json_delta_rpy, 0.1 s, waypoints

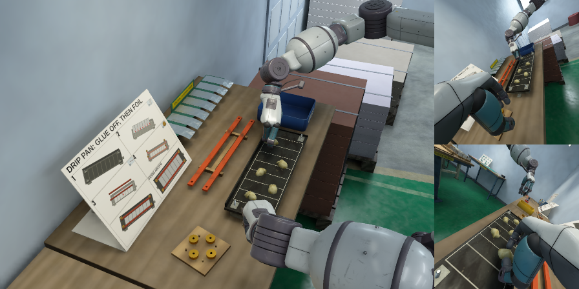R 700 36 63, -3 14 -99, -17 98 14, 13, tips 24 34 134, 26 78 136, 9 56 78. L 583 517 163, 10 -14 -98, -57 81 -17, 34, tips 21 -31 153, 30 -85 155, 6 -85 154. Base. Camera 425 1113 962, 31 -71 -64, -92 -40 0

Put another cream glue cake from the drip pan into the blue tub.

{"right": {"position": {"x": 2.8, "y": -11.4, "z": 15.5}, "rotation": {"roll": 0.0, "pitch": 0.1, "yaw": 0.1}, "grip": 0.00, "thumb": {"thumb_x": 0.9, "thumb_y": 5.6, "thumb_z": -2.7}, "index": {"index_x": 1.7, "index_y": -9.0, "index_z": -4.6}, "middle": {"middle_x": 0.0, "middle_y": 0.0, "middle_z": -0.1}}, "left": {"position": {"x": -0.5, "y": -0.1, "z": 0.1}, "thumb": {"thumb_x": 0.2, "thumb_y": 0.0, "thumb_z": 0.1}, "index": {"index_x": 0.0, "index_y": -0.2, "index_z": 0.0}, "middle": {"middle_x": 0.0, "middle_y": -0.2, "middle_z": 0.1}}, "base": {"forward": 0.6, "left": 0.4, "turn_left": 0.0}}
